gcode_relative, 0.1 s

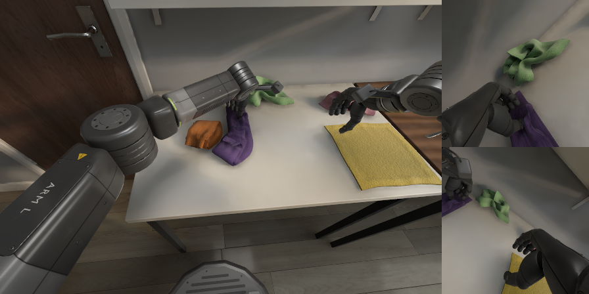R 511 -387 112, 8 0 -100, 99 -7 8, 52, tips 15 13 124, 21 80 125, 4 80 125, -13 81 122, -28 83 109. L 669 -129 19, 0 0 -100, -99 15 0, 26, tips 15 -26 125, 21 -67 126, 4 -67 125, -13 -68 122, -28 -70 109. Base. Head -5 42. Camera 164 -11 467, 61 -6 -79, -9 -100 1

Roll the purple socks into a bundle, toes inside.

T1 G91 G1 X0.0 Y0.0 Z0.0 A0.0 B0.0 C0.0 S52.0
T2 G91 G1 X0.0 Y0.0 Z0.0 A0.0 B0.0 C0.0 S25.9
